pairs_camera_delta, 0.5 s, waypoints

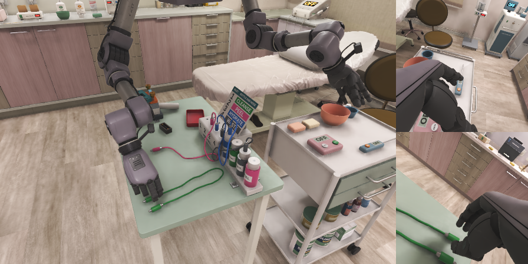R -133 175 724, 9 80 60, 53 47 -71, 26, tips 15 27 124, 22 67 125, 5 67 125, -11 40 66, -27 38 59. L 528 -97 780, 36 93 -10, -68 19 -71, 96, tips 15 12 123, 26 -105 124, 5 -106 125, -16 -106 122, -40 -102 103. Base. Camera 623, 0 -82 -57

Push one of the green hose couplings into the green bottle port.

R: position x=-2 y=+15 z=+3 rotation rx=-3.0 ry=-3.8 rz=+4.7 grip=+1 thumb thumb_x=+0 thumb_y=+0 thumb_z=+0 index index_x=+0 index_y=+1 index_z=+0 middle middle_x=+0 middle_y=+0 middle_z=+0 ring ring_x=+0 ring_y=+0 ring_z=-1 little little_x=+0 little_y=+0 little_z=-1 | L: position x=+0 y=+0 z=+1 | base forward=+0 left=+0 turn_left=+0.0
